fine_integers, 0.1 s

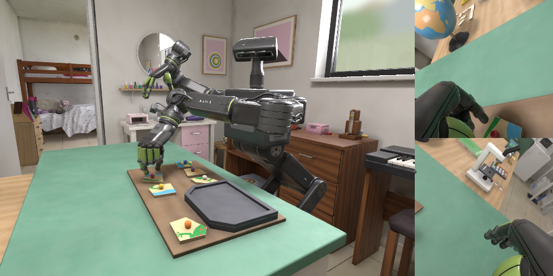R 418 -158 1053, 0 0 -100, 100 0 0, 96, tips 15 -12 123, 21 106 124, 4 106 125, -13 107 122, -28 104 102. L 565 150 848, 0 -1 -100, -93 -36 0, 15, tips 15 -26 125, 15 -67 126, 6 -44 74, -10 -40 66, -21 -39 60. Camera 777 807 1083, -51 -83 -20, -85 52 1
41812,-15770,105342,-22212,-22213,22,9600,1496,-1203,12307,2111,10564,12424,395,10632,12533,-1254,10667,12163,-2815,10435,10223,56545,15005,84840,25841,-17787,36,1462,1469,-2585,12467,1522,-6728,12559,617,-4366,7432,-1007,-4013,6634,-2150,-3898,5994

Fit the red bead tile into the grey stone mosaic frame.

41799,-15800,105359,-22215,-22220,10,9600,1492,-1200,12307,2112,10562,12425,393,10631,12533,-1256,10666,12164,-2816,10434,10224,56521,15025,84793,25844,-17790,40,1274,1472,-2934,12467,1512,-6449,12561,611,-4358,7433,-1010,-4015,6638,-2123,-3899,6004
